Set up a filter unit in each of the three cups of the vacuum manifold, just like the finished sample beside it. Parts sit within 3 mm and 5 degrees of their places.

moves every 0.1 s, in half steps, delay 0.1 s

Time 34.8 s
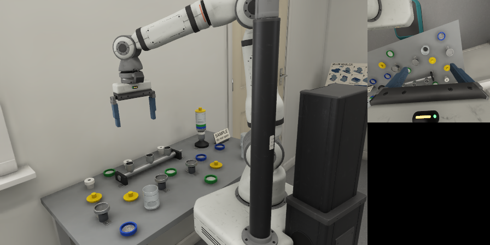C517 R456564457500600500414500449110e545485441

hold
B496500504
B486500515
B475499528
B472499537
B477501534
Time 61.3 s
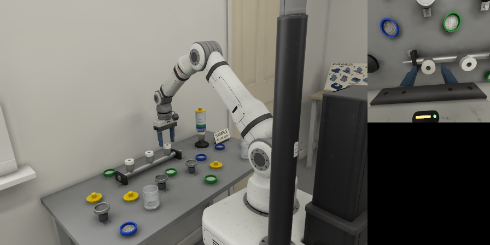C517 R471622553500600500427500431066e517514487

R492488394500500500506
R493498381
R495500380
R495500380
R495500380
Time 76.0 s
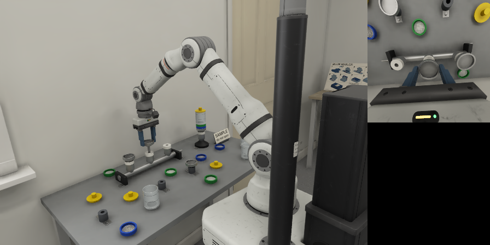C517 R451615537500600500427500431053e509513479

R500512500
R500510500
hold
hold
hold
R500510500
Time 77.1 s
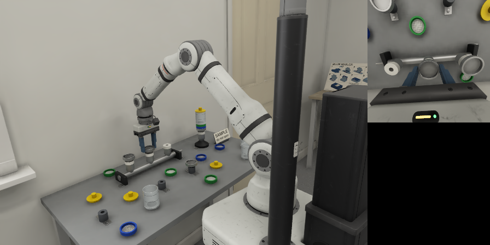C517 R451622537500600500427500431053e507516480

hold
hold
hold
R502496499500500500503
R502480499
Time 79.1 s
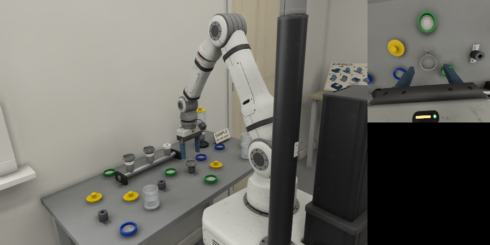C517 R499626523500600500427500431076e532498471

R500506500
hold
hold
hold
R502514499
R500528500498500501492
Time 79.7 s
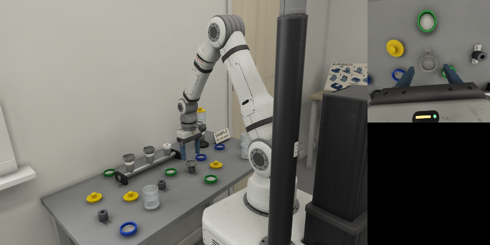C517 R499627523500600500427500431076e531499472

R501540502
R501540502
R502530499
R499516498
hold
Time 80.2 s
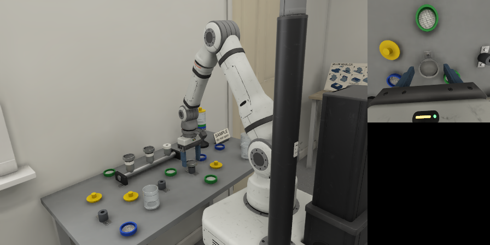C517 R499636523500600500427500431070e528502477

R500500500
R500500500500500500460
R500500500500500500460
R500500500500500500460
R500498500500500500490
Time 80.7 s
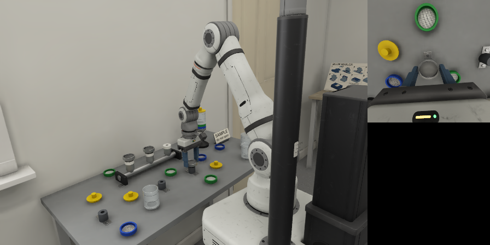C517 R499636523500600500427500431054e528502477

R500496500500500500490
R500484500500500500490
R500470500
R500456500
R498448504
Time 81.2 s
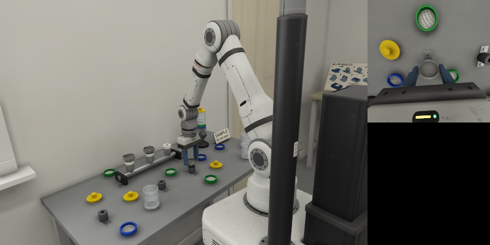C517 R499633523500600500427500431053e530500474

R482442523
R465442544
R447446564
R438450572
R433452575
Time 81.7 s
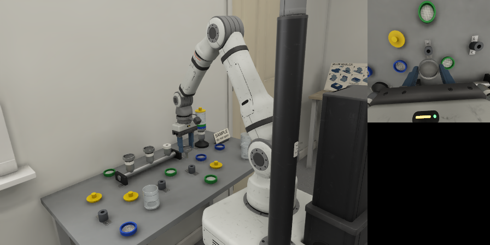C517 R491619532500600499427499431053e529501474

R434454577
R436454576
R437458575
R447476561
R460496547
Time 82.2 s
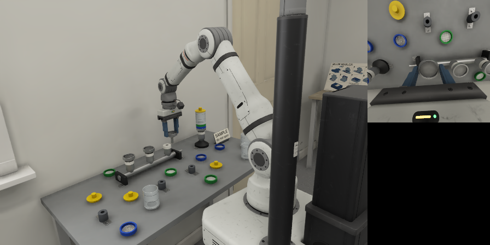C517 R475607551500600499428499431053e521510484

R479514526
R492522510
R500520500
R501512497
R500506500
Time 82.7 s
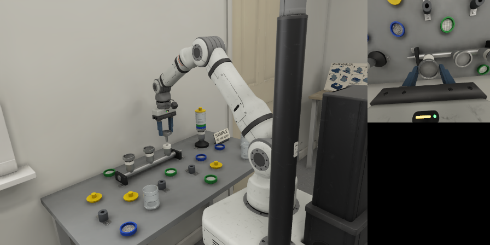C517 R471611556500600499428499431053e519513487

hold
hold
hold
R500504500
R500510500
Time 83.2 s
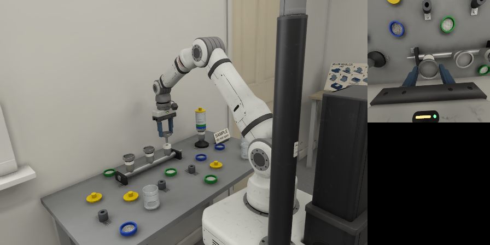C517 R471612556500600500428499431053e518514487

R500514500
R500514500
R500514500
R500512500
R500508500
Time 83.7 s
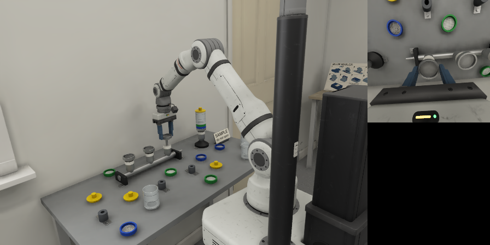C517 R470616556500600499428499431053e518515488

hold
hold
hold
R502510499
R502522499
R502530499
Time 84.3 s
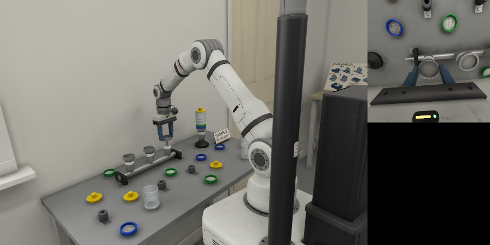C517 R471619556500600499428499431053e517516489

R500524500
R500516500
R500508500502500499511
hold
hold
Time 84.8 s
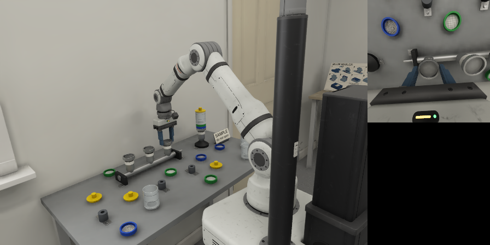C517 R471623556500600500427500431064e516518490

hold
R500498500
R500482500
R502464499500500500504
R516450501
R537448504500500500507
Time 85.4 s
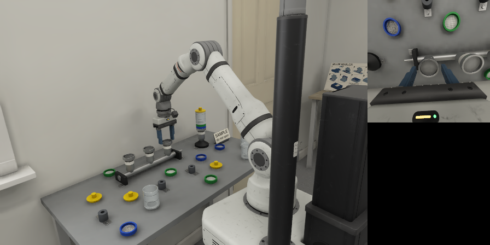C517 R471619556500600500428500431064e517516489

R569466508
R593488511500500500509
R608510513
R610518519500500500504
R609522524
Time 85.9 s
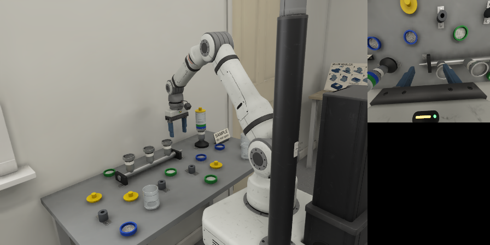C517 R491614559500600500428500431075e530509488

R606522531
R604524538
R600522545
R596522555
R592522563500500500500
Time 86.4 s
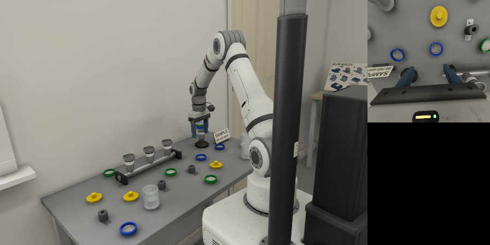C517 R517620568500600500428500431075e541511495

R588530563
R581536561
R565546548
R544552533
R521548517
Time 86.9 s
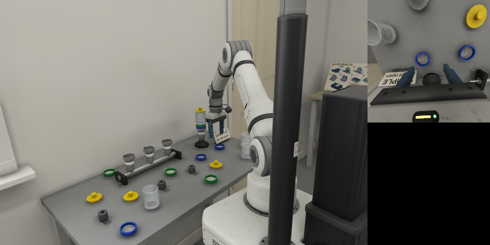C517 R537629583500600500428499431075e548521506

R506536505
R500522500
R499514498
R500506500
hold
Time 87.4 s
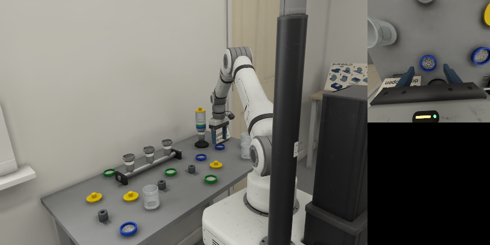C517 R539636584500600500428500431075e549524509

hold
R501510502
R501524502500500500494
R501536502
R502536499
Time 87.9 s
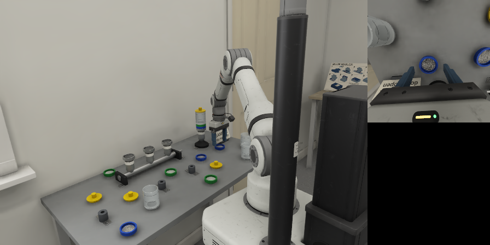C517 R539640585500600500428500431075e548527510

R502526499
R500516500
hold
hold
R500498500500500500460
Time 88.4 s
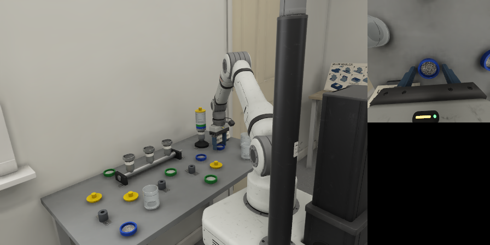C517 R539644585500600500428500431069e548529512

R502498499500500500460
R502500499500500500460
R500500500500500500490
R500496500500500500490
R499482498500500500490
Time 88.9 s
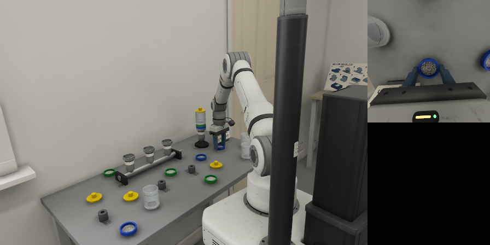C517 R539644585500600500428500431054e548529512

R493464493
R474446479
R453438464
R434440451
R424448443
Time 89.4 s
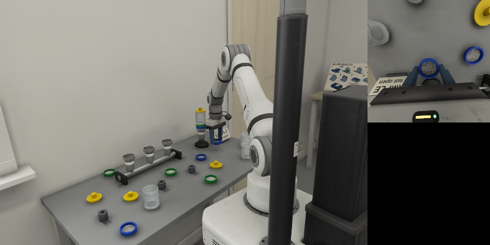C517 R533633580500600500428500431054e546522506

R417456440
R416458442
R412458447
R409458453
R405458461
